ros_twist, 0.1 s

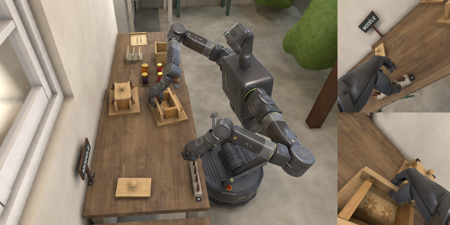R 516 -72 66, 0 0 -100, 100 8 0, 9, tips 15 34 124, 23 57 125, 6 58 125, -11 43 56, -22 41 51. L 425 346 91, 0 0 -100, -99 17 0, 48, tips 15 -15 124, 24 -80 126, 6 -77 125, -10 -40 66, -21 -39 60. Base. Camera 693 1004 1035, -16 -71 -69, -97 23 -1

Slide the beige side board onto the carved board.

right_twist: {linear: {x: -0.057, y: -0.002, z: -0.004}, angular: {x: -0.01, y: 0.04, z: 0.00}}
right_gripper: {position: 0.000}
right_thumb: {thumb_x: 0.000, thumb_y: 0.000, thumb_z: 0.000}
right_index: {index_x: 0.000, index_y: 0.000, index_z: 0.000}
right_middle: {middle_x: 0.000, middle_y: 0.000, middle_z: 0.000}
right_ring: {ring_x: 0.000, ring_y: 0.000, ring_z: 0.000}
right_little: {little_x: 0.000, little_y: 0.000, little_z: 0.000}
left_twist: {linear: {x: 0.000, y: 0.000, z: 0.000}, angular: {x: 0.00, y: 0.00, z: 0.00}}
left_gripper: {position: 0.031}
left_thumb: {thumb_x: 0.000, thumb_y: -0.028, thumb_z: 0.000}
left_index: {index_x: 0.000, index_y: 0.034, index_z: 0.000}
left_middle: {middle_x: 0.000, middle_y: 0.000, middle_z: 0.000}
left_ring: {ring_x: 0.000, ring_y: 0.000, ring_z: 0.000}
left_little: {little_x: 0.000, little_y: 0.000, little_z: 0.000}
cmd_vel: {linear: {x: 0.000, y: 0.000}, angular: {z: 0.00}}
